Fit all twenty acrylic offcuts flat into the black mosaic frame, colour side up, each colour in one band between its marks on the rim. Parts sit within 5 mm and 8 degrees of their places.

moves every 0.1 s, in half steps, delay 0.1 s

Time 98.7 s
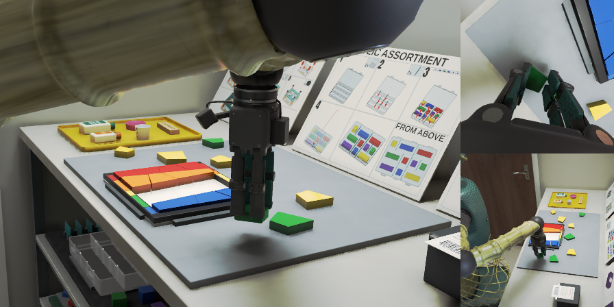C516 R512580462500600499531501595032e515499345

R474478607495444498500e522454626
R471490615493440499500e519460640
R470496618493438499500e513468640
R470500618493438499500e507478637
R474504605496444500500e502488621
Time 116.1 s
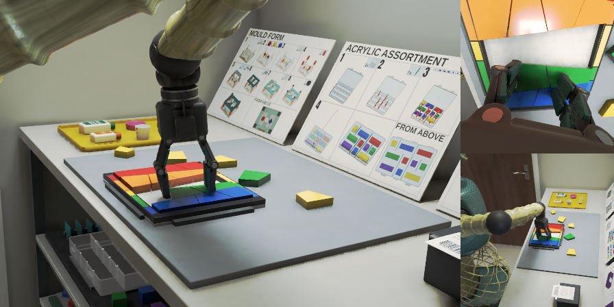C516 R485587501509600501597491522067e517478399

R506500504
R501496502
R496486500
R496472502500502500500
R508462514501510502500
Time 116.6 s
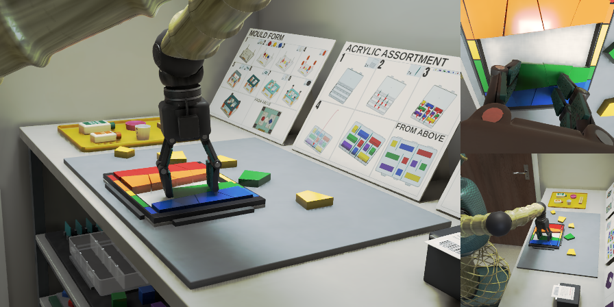C516 R486587502509600501597491522067e517478399

R525460533501518502500e496492506
R547472554502532504500e499500527
R566486572502544506500e500504546
R577494587503554507500e500510561
R581500591501558508500e500514570
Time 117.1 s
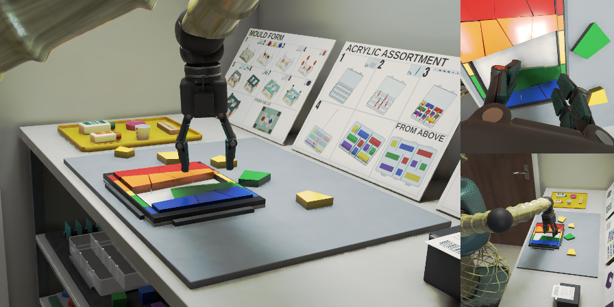C516 R495578512506600500600494499067e516476403

R577502587501554506500e498516571
R568506575502546504500e497516563
R549514553501534502500e497518549
R532520534500522500500e499516533
R514514518502512499500
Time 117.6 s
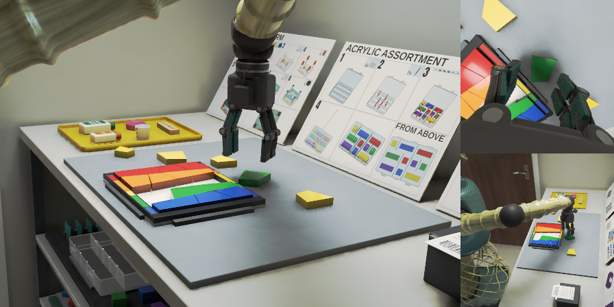C516 R514580533500600499589500455067e516481421

hold
hold
hold
R499522498
R499540498
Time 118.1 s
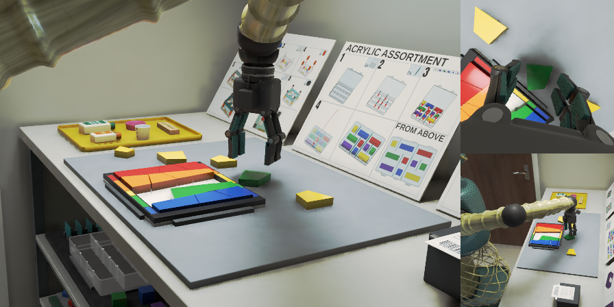C516 R516581535500600500587500451067e516482423

R499540498
R498526501
R498512501
R498504501500500500477
hold
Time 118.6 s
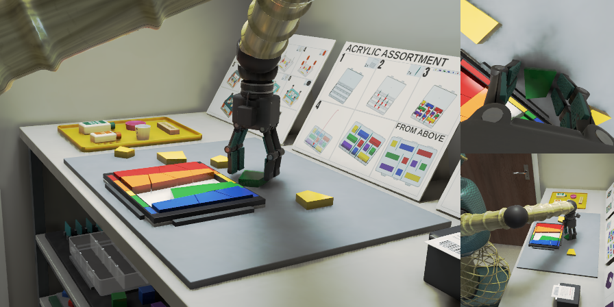C516 R516589535500600499587500451067e517485425

hold
hold
hold
hold
R500480500e500496496
R497460499500498500500e498488490
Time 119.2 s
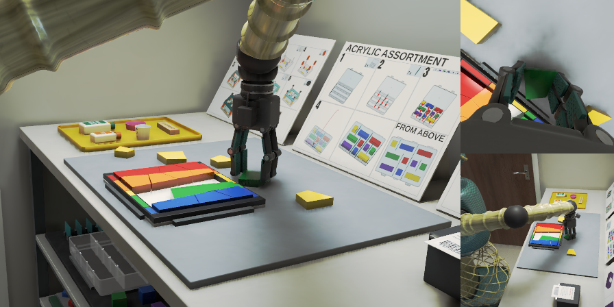C516 R516589535500600499587500451053e517485425

R484452487499492498500e496478480
R467456473499486498500e495474469
R446460456501476497500e495470454
R428466440501466497500e495470443
R412478427498458496500e496474441
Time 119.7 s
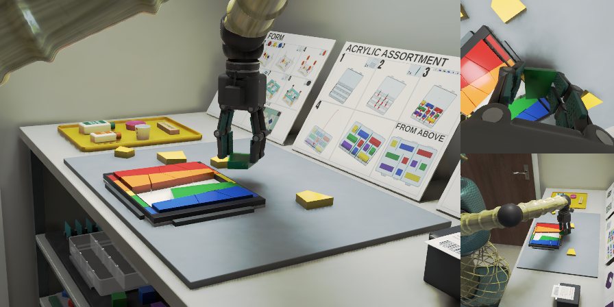C516 R507578528502600500593498464053e516479417

R403488422498454494500e496480445
R400496419498454494500e496482450
R402500420497454497500e496486456
R410506428497458497500e496490467
R423514438497464497500e499494477
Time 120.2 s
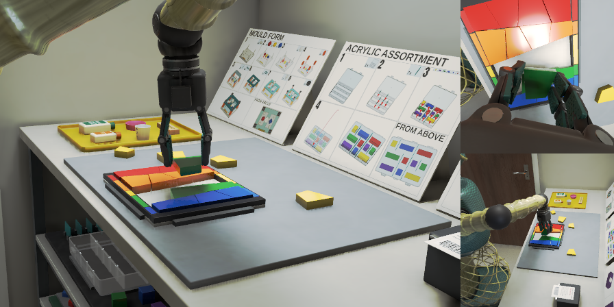C516 R482576507507600501600493505053e514473402

R443520455497474499500e500500491
R463520470497484499500e502504499
R481514486498492501500e502504504
R494506496
hold
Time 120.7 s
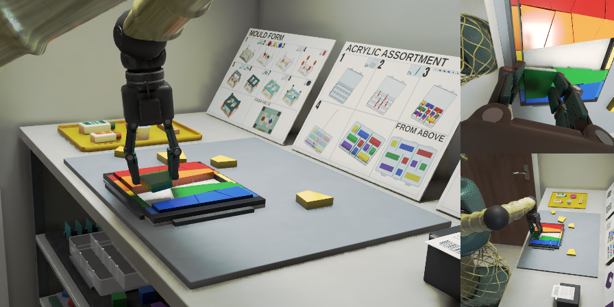C516 R471580498508600501597491522053e514472399

hold
R500510500
R500520500
R500530500
R500532500
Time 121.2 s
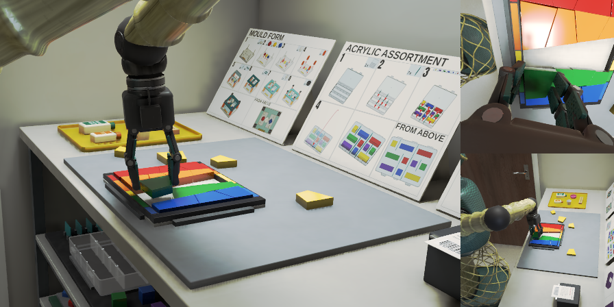C516 R471583498508600501597492522053e515473400

R498522496e505512507
R499508494e502508499
Re501504497
R499500498500500500510
R500500500497500499509
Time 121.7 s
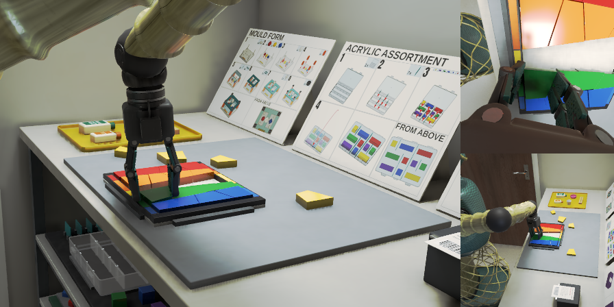C516 R471587497508600501597492522053e516475401

hold
R498498501500500500500
R500500500
R505500502
R508500503
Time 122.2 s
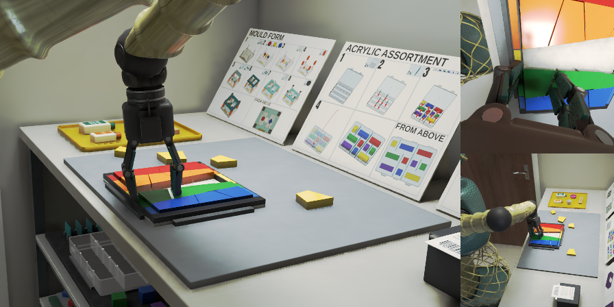C516 R471587497508600501597492522062e516475402

R505500502
R502498499
R497486499
R494472502
R488462518500496500500e493486503
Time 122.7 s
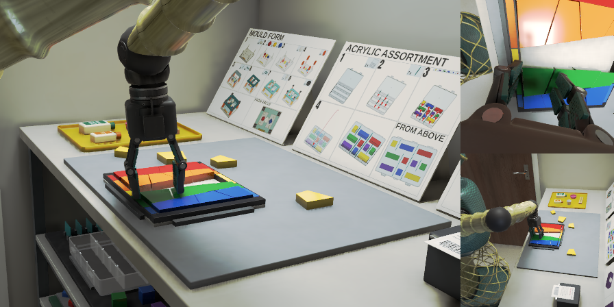C516 R472585497508600501597492522062e516475401

R484460538498490501484e491488526
R477472562498482501500e490490557
R471486584499476503500e488496584
R463496601497470503500e486504604
R461498611497468503500e482512610
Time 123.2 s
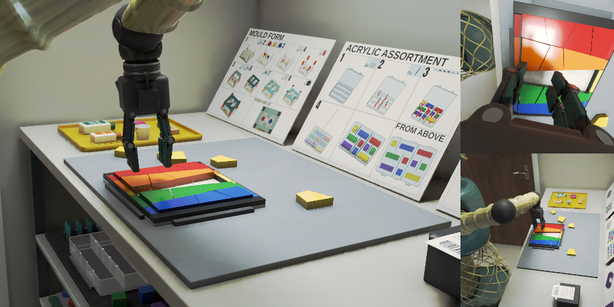C516 R466578513507600501593494537046e513472412

R460500613499468503500e480518609
R459500612499468503500e478520605
R460500613501468502500e475524603
R460500613501468502500e471528600
R462500613500468504500e468532597
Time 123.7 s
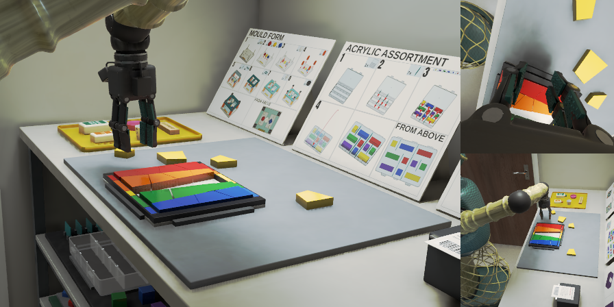C516 R455578543504600499577497563046e507476442

R461500611500468504500e464532594
R463500601501472502500e464532583
R470504587503476501500e467530571
R478512564503482501500e477528552
R487518540503488501500
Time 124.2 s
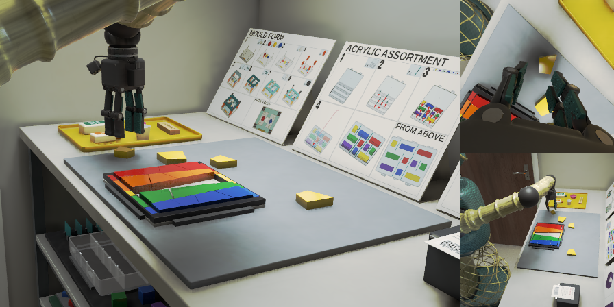C516 R446578570501600499558501581046e497485466

R495514519
hold
hold
hold
R500522500
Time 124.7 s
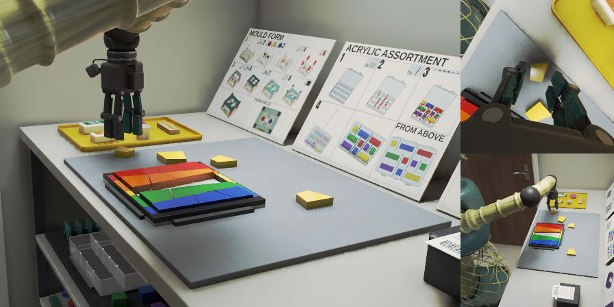C516 R445581574501600500555500583046e495488471

R499542498500502500500
R499542498e504522509
R498526501e503518507
R500514500
R500504500500500500478
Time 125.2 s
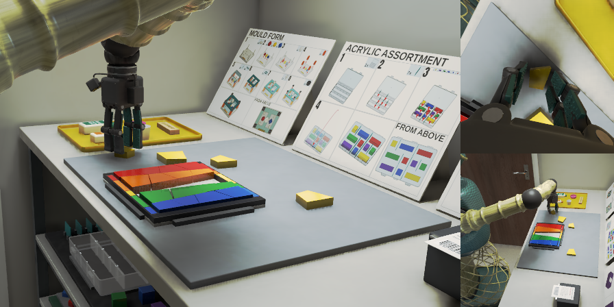C516 R444589574501600500556500583046e496492473

hold
hold
R499500498
hold
hold
hold
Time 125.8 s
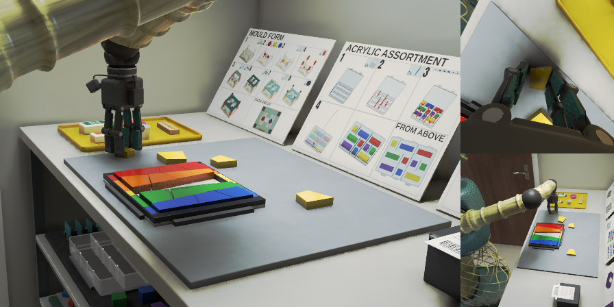C516 R445589573501600500556500583035e496492472

hold
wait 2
R498480501
R500460500500502500500
R503452488500512500500e502472480
R507456471500524500500e510470467
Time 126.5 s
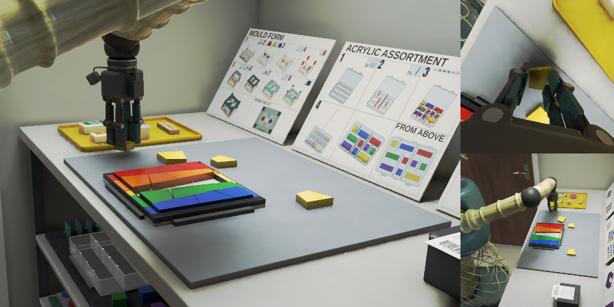C516 R445584573501600500558500582033e495489472

R516460452500542500500e514458452
R522468436498556501500e518452440
R526480423498568501500e517452434
R527490416498574501500e517452429
R528496414498576501500e514452426
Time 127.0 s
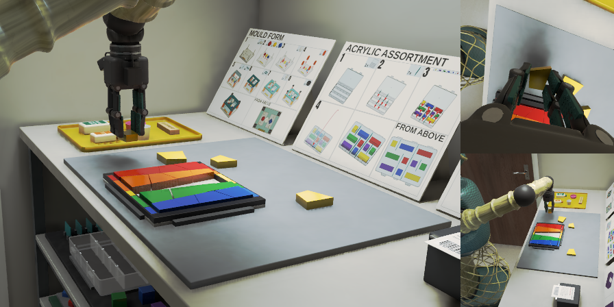C516 R450576557501600500590499545033e499478458

R527500412498576501500e512454427
R527502412498578501500e508456427
R528500414498578501500e505456426
R528500414498576501500e500458426
R528498414498576501500e496456425
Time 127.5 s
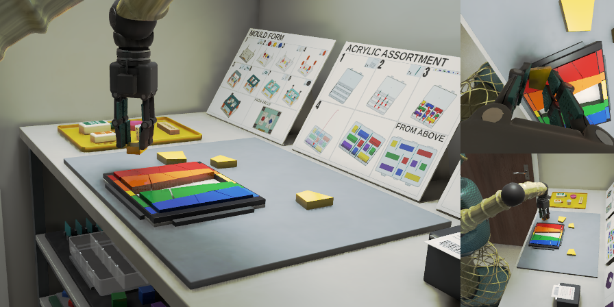C516 R457576536500600500598500481033e502466438

R528498414498578501500e494458426
R529500416497576499500e492460427
R525506422497568499500e490468437
R522512434497558499500e491474449
R514518452500544500500
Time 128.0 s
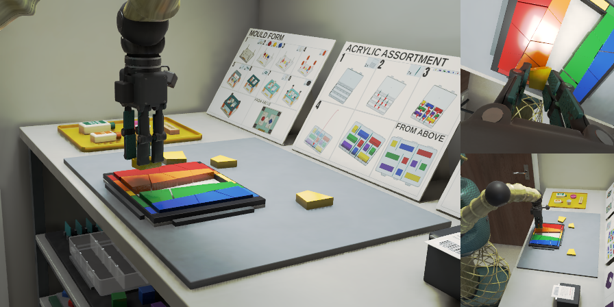C516 R465576511500600499558500418033e500455418

R509520470500528500500
R505514487497514499500
hold
R500500500500500500500
hold
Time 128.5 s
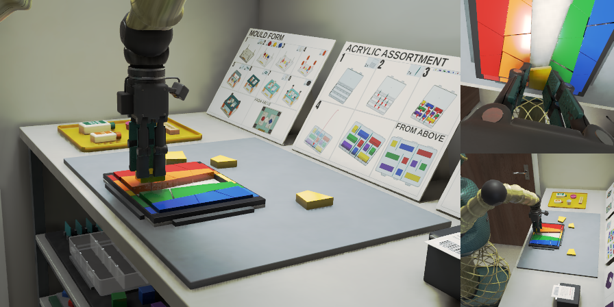C516 R467580505500600499542499409033e499452414

R500502500
R498512501
R496522500
R496526500502498499500e506510513
R497524499e507512512
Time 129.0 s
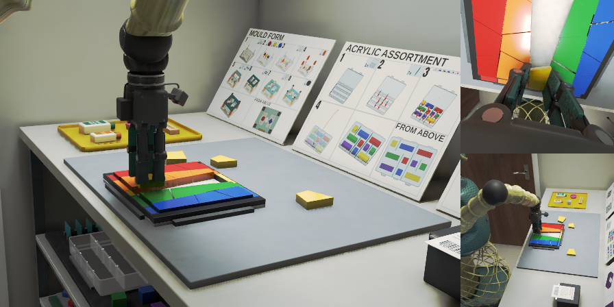C516 R466583505500600499542499409033e499453415

R497516497
R495506498
R495500498
R497500499500500500510
R500500500498500501509
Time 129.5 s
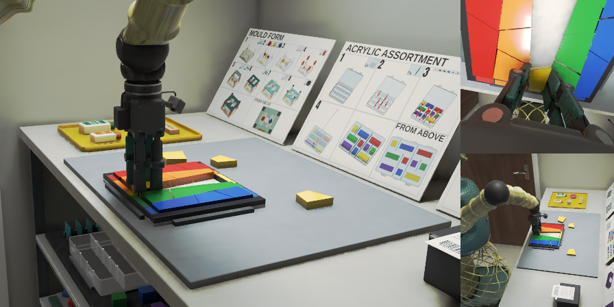C516 R466586505501600500543500410033e500454417

hold
R498500501500500500500
R498498501
R500486500
R501472502
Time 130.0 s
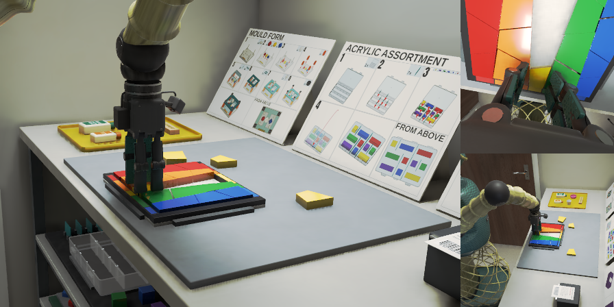C516 R465586505500600500543499410042e500454417

R508462514
R519462533500502500519e501502497
R533476556e506514519
R543490575e508522543
R551498591e508526558
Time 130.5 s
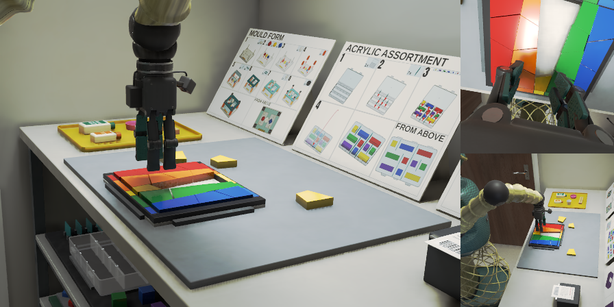C516 R471578513500600499542499409061e500454416

R556500598500502500500e506530565
R558500599e504532566
R559500601502502499500e503536566
R557500602e501538567
R556502600501502497500e497538569
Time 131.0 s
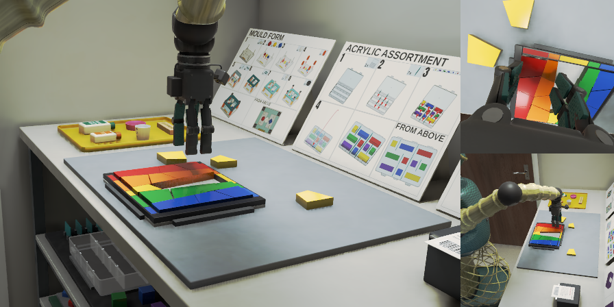C516 R486577540499600499541499409061e501462433

R552506589e496538565
R544510577501502497500e496538556
R533516556
R522522536
R510516518
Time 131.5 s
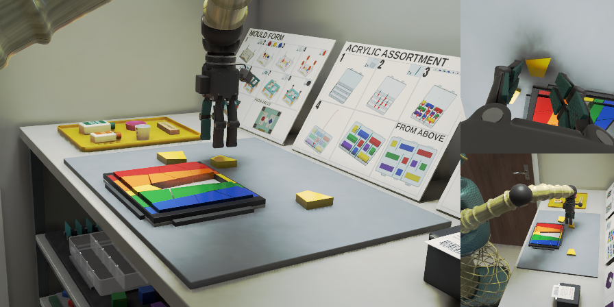C516 R498580560500600498539499408061e501473450

R502504506
hold
hold
R500520500502502499500
R500538500
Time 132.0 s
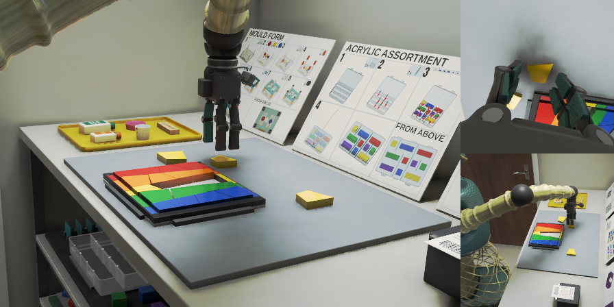C516 R499582561501600499539499408061e500475452

R498538501
R498526501
R500512500500500500500e507512501
R500502500500500500478
hold
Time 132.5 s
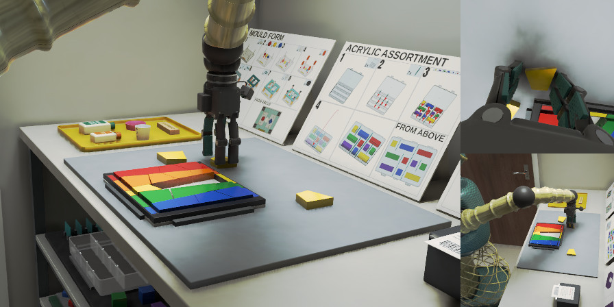C516 R499589561501600499538499408060e501478454

hold
R498500501
hold
hold
R500480500
R499462498500498500500
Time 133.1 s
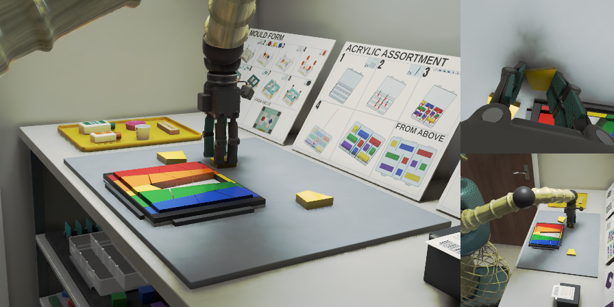C516 R499589562500600500538499408048e501478454

R494452485500488500500
R486456469500476500500
R476462449500462500500e517480445
R469466433498448501500e523484431
R463478420498436501500e526490425
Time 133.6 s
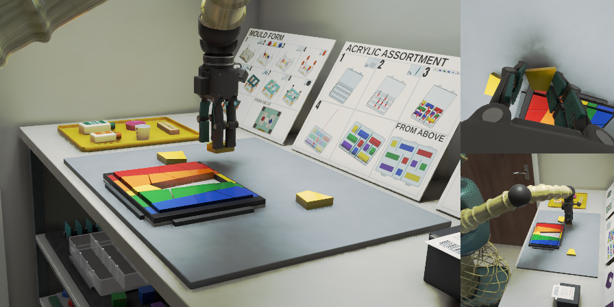C516 R496578555501600500554500416048e502472445

R460490413498430501500e528496423
R457498412498428501500e527500423
R458500409498428501500e526504425
R458500409498428501500e526508423
R459500411498428501500e523512427
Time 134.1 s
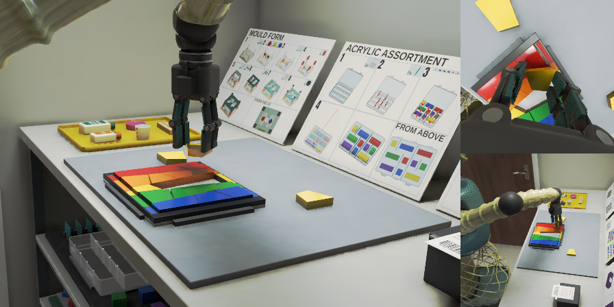C516 R485576532501600500594499465048e509470424

R462506418498436501500e519514437
R466512432498444501500e517516449
R474520450498458501500
R484522468498474501500
R494514485498488501500
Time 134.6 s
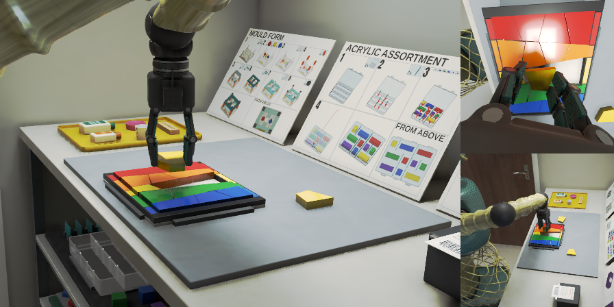C516 R476578512500600500598500520048e514474409

hold
R498500501
hold
R500502500
R500512500
R498522501
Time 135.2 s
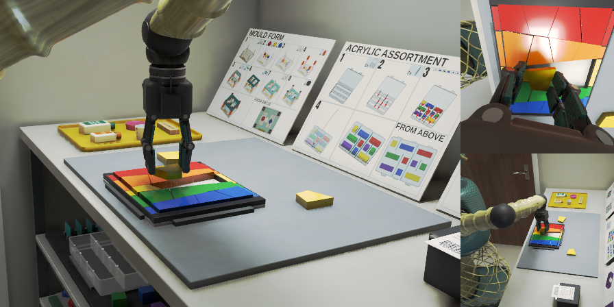C516 R475580510500600499597500525048e515475408

R498528501
R498526501e508516508
R492516497
R488508492
R491502493
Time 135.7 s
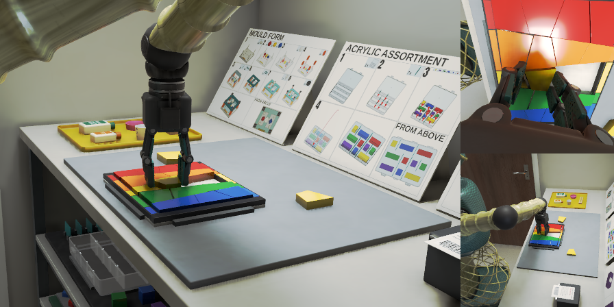C516 R475586510500600499597500525048e516477410

R495500498500500500510
R498500501500500500508
hold
hold
hold
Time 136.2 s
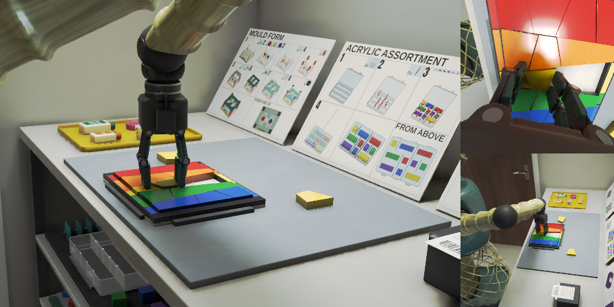C516 R473587509500600499597500525048e516477410

hold
R500498500
R500486500
R502472499500498500500
R517462499500494500500
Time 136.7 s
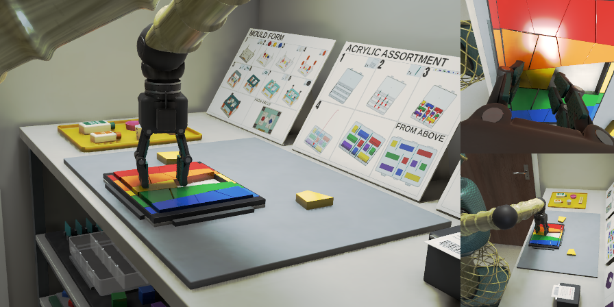C516 R473586509500600499597500525057e516476410

R538460497500490500511e503500466
R565474494500484500500e511516456
R586490493500476500500e516526456
R603498492500472500500e518532455
R612498491499470498500e517534458
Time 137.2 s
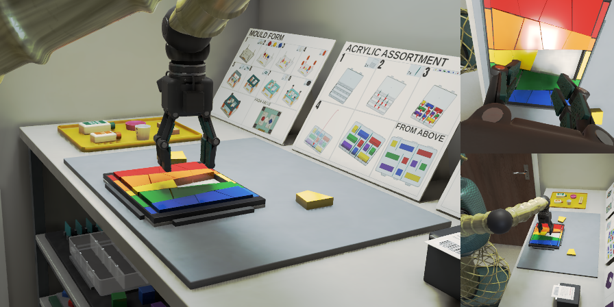C516 R487578508500600500593500537067e517478400

R613500490499468498500e515534463
R616500491499468498500e512532468
R616500491499470498500e512530473
R614500492499470498500e511528480
R605504491501472497500
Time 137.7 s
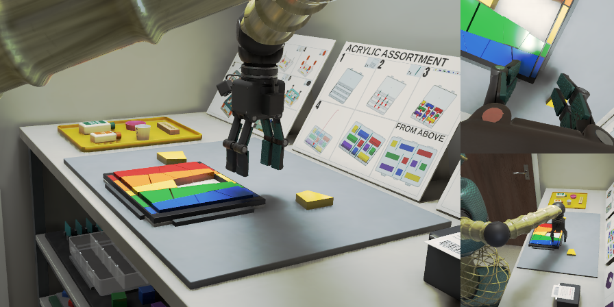C516 R518578505499600499578501562067e521487390

R589508494501476497500
R564516496499482498500
R540520498499488498500
R520512500
hold
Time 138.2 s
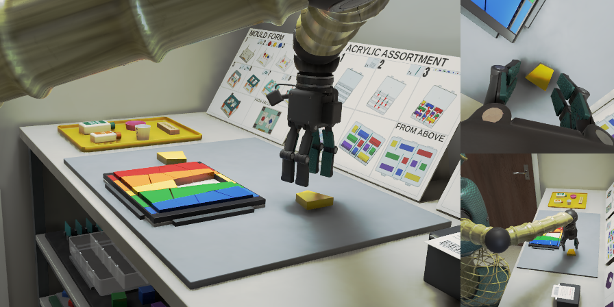C516 R539581503499600499564502577067e523493389

R498500501
R498500501
hold
hold
R498520501e504514500
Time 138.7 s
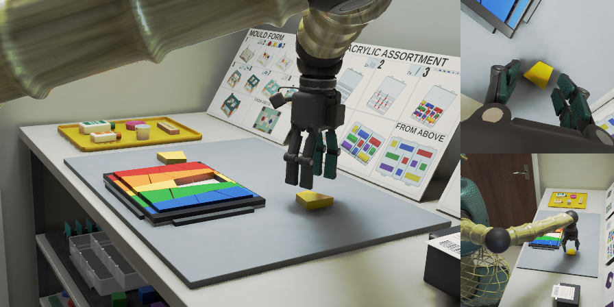C516 R540582503500600499564501577067e524493389

R498538501e508522503
R500540500
R500526500
hold
R498502501502498499478
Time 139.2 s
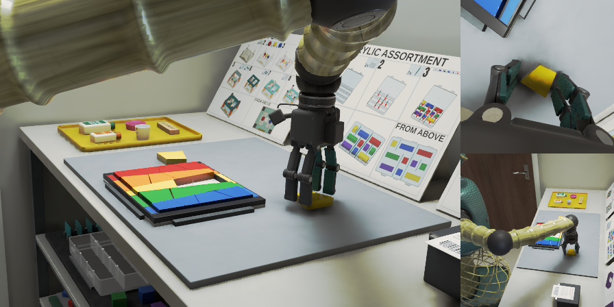C516 R540590503500600499564501577067e525497390

R498500501
R497500499500500500500
hold
hold
hold
R500482500
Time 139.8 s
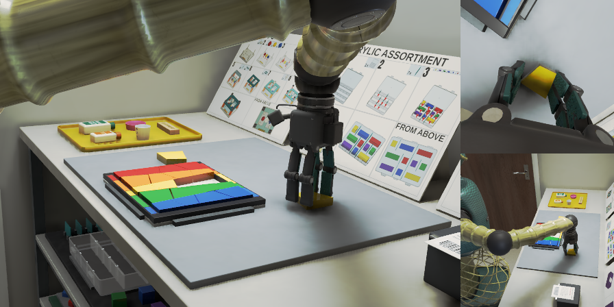C516 R540590503500600499563501577054e525497390

R496462502
R481452506
R460452509500502500500e492478501
R435458515e492478506
R410466519498504501500e491474515
